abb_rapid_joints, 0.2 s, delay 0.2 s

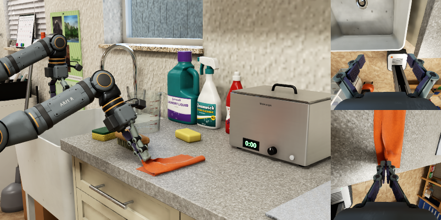R joints 29 5 82 -24 -93 -11, 613 -360 947, 26 -48 -84, 1 -86 50, 2. L joints 54 0 59 0 -113 0, 641 217 1012, 0 0 -100, 0 -100 0, 106. Torso joints 772. Camera 12 -1187 1287, 62 75 -21, 77 -64 -1
T_ROB_R: MoveAbsJ [29.0,5.1,82.5,-24.0,-93.4,-11.4], vmax, fine, tool0;
T_ROB_R: g_MoveTo 1.7;
T_ROB_L: MoveAbsJ [54.1,0.0,58.9,0.0,-112.9,0.1], vmax, fine, tool0;
T_ROB_L: g_MoveTo 106.0;
Set_torso [772.1];

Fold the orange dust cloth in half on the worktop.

T_ROB_R: MoveAbsJ [26.6,5.2,84.3,-23.4,-92.0,-12.4], vmax, fine, tool0;
T_ROB_R: g_MoveTo 0.0;
T_ROB_L: MoveAbsJ [54.2,0.0,58.8,0.0,-112.8,0.0], vmax, fine, tool0;
